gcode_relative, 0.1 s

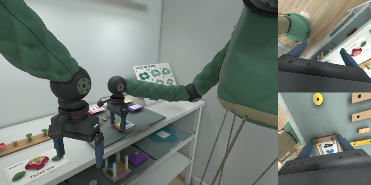R 597 57 35, 0 0 -100, 99 -17 0, 80. L 432 374 136, 0 0 -100, 93 36 0, 110. Base. Camera 93 570 442, 56 -77 -31, -80 -60 3

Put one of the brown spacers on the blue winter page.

T1 G91 G1 X0.3 Y-0.5 Z-1.6 A0.0 B0.0 C0.0 S73.6
